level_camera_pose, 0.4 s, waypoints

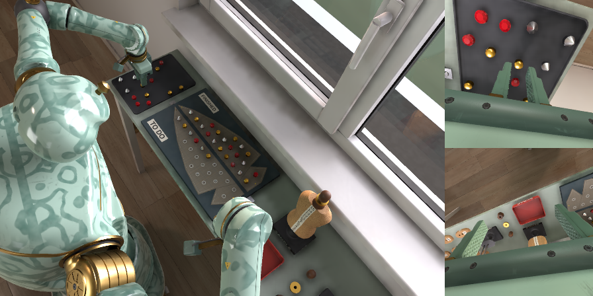R 74 753 168, 0 100 0, -44 0 90, 110. L -227 1024 864, -1 100 1, -59 -1 80, 25. Base. Camera 1847, 6 87 49, 100 -7 0
R518688292500600500456500590110 L443756466499600501441499580025 B500500500

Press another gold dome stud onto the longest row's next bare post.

R519688292 L443762466
